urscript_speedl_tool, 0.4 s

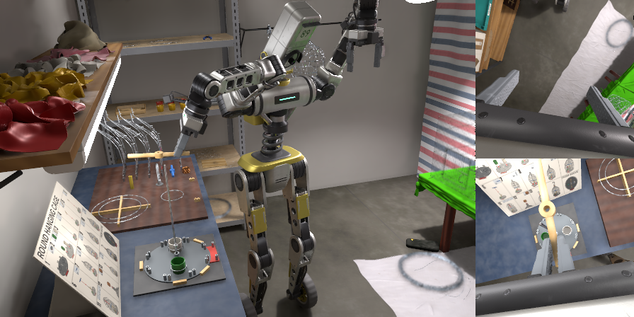R -197 421 1089, -46 88 -8, -16 0 99, 10. L 418 260 1395, 0 100 0, 89 0 46, 110. Base. Camera 791, -2 38 92, 100 6 0

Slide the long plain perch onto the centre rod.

speedl(in_tool([-0.008, -0.006, 0.012, 0.05, 0.00, -0.10]), a=5) # right
rq_move(255) # right
speedl(in_tool([0.000, 0.000, 0.000, 0.00, 0.00, 0.00]), a=5) # left
rq_move(0) # left
set_base([0.000, 0.000, 0.000])
